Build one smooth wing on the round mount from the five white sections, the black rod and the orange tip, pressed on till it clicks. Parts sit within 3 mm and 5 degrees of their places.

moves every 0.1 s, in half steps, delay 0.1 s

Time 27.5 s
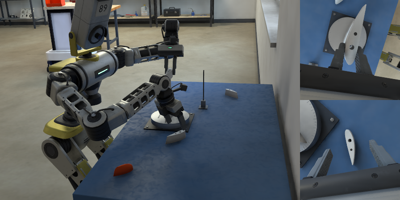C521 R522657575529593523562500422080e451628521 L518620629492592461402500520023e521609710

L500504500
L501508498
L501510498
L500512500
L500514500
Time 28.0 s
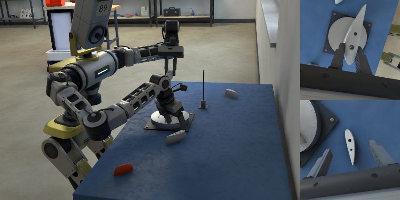C521 R522657575529593523562500422080e451628521 L519621629491592461402499520023e521610711

R500502500 L500516500
R503518503 L500530500
R507534505500500500462 L500546500
R508548507 L500562500
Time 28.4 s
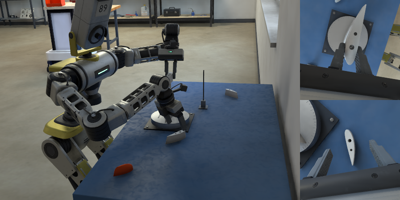C521 R522660575529593523562500422079e451630521 L518627629491592461402499520023e520613713

R508552507 L500572500
R507544505 L500576500
R505532504 L502570501
R501522503 L502554501
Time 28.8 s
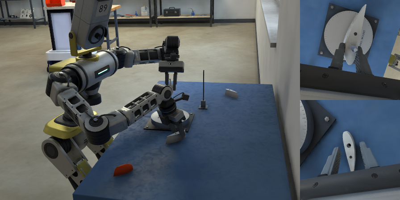C521 R524669576529593523562500422042e450634523 L518642629491592461402499520023e517620717

R502512501 L502538501
R501506498 L500520500
hold
hold
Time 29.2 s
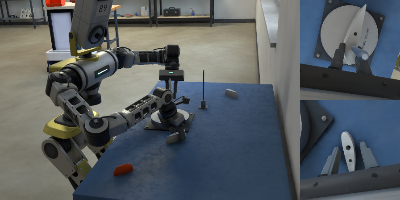C521 R524672577529593523562500422042e450635523 L518648629492592461402500520023e516621718

R500500500499500502460 L500504500500500500500
R500500500499500502460
R502500501500500500463
hold
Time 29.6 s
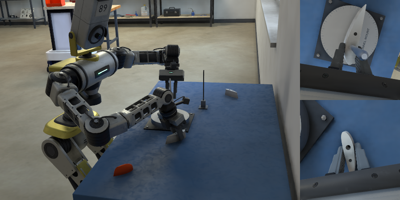C521 R524672577529593523563500422020e450635523 L518648629492592461402500520023e516621718

R500496500
R500476500
R500456500
R500448500
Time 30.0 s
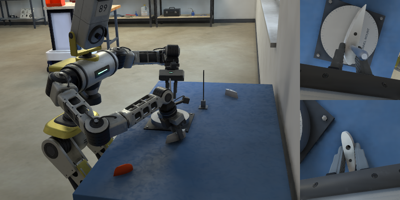C521 R524668576529593523562500422020e451633523 L518648629492592461402500520023e516621718

R500452500
R500470500
hold
hold
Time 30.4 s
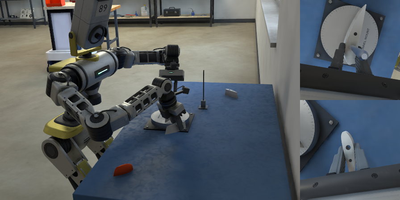C521 R523660577529593523562500422020e452629522 L518648629492592461402500520023e516621718

R502500501
L500504500500500500524
hold
hold
hold
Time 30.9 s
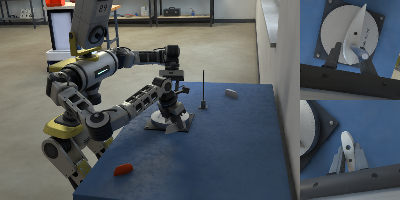C521 R524660577529593523562500422020e452629522 L519649629492592461402500520047e516621718

R499496502500498500500 L501496503
R499482515500494500500 L503480510
R498464529500490500500 L506460519
R495444547500484500500 L509444540500494500500
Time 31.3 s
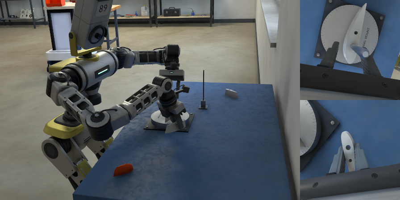C521 R524658579528593524565500424020e454628524 L519646630492592461402500520047e515620719

R494428562500476500500 L516440559500490500533
R492416574500468500500 L526460584500484500500
R490410578502462501500 L536486603499480502500
R490408578501460503500 L548504605497476501500
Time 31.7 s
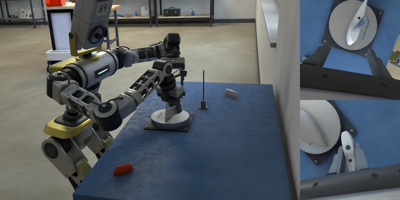C521 R522642592523593529578500438020e464619531 L523636645496592460401500511080e505614733

R490408578500460500500 L562510598498472499500
R490408579500460500500 L579516587498470499500
R490416579500462500500 L589522576498470499500
R490446584500470500500e528442562 L599528567498470499500
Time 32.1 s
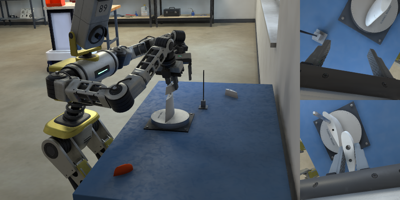C521 R520622609513593534593500464020e473606544 L538639665504591458400500491080e492609742

R492482585500476500500e519462552 L604530558500470500500
R494504568500484500500e514488542 L605530552500468500500
R496512545 L606532548499468497500
R498508523 L608530547499470497500
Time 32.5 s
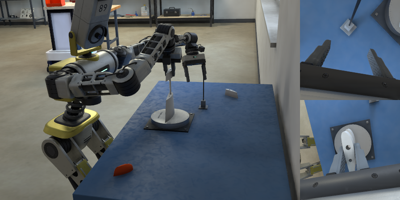C521 R518619625507593535598500479020e477601554 L560645678513590459405499468080e496612740

R500504506503500499500 L608530547499470497500e539520470
L608532547499472497500e544518463
L607530546499474497500e549520454
L599528543499478497500e551518449
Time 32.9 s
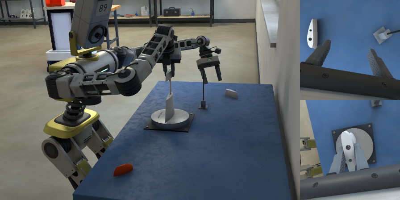C521 R518619626508593536598500479020e477601554 L583652688522590461414499449080e505616732

L590526538501482498500
L572520529501488498500
L551514517501492498500
L527506508
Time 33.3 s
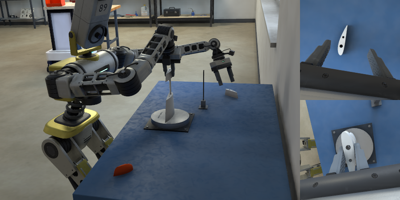C521 R518619626508593536598500479020e477601554 L600657697527589464420499440080e514618721

hold
hold
hold
R500504500497500501500
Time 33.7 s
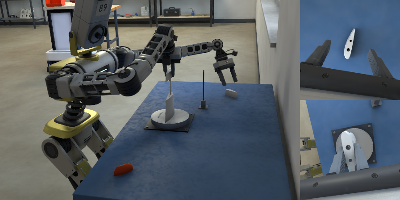C521 R518619626508593536598500479020e477601554 L602657697528589464421500439080e515618720

R500508500
R502510501
R500512500
R500514500
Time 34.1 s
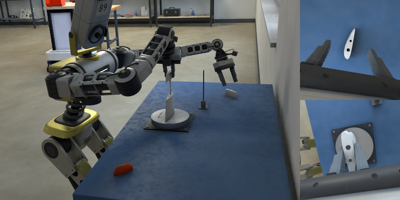C521 R518621626507593535598500479020e477602554 L602657697528589464421500439080e515618720

R500516500 L500504500
R502532501 L499518502
R502548501 L496534505500500500460
R502562501 L495546507
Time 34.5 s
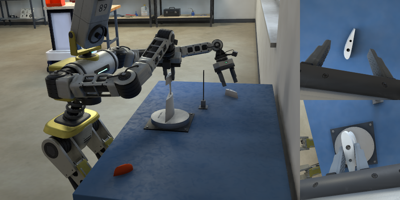C521 R518626626507593535598500479020e477606553 L601660697528589464421500439075e514619721

R502568501 L495552509
R502558501 L495546507
R502540501 L498534506
R502522501 L499520502
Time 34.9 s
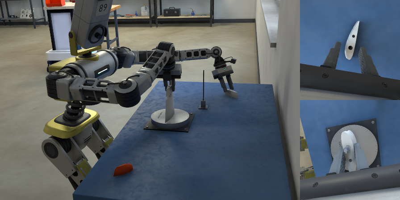C521 R518639626507593535598500479020e476613551 L600669699528589464421500439040e513622722

L500512500
hold
hold
L500502500500500500460
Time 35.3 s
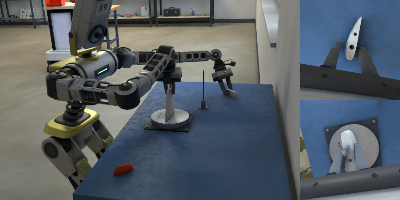C521 R518640626507593535598500479020e476613551 L600671699528589464421500439040e513623721

hold
hold
hold
L500496500
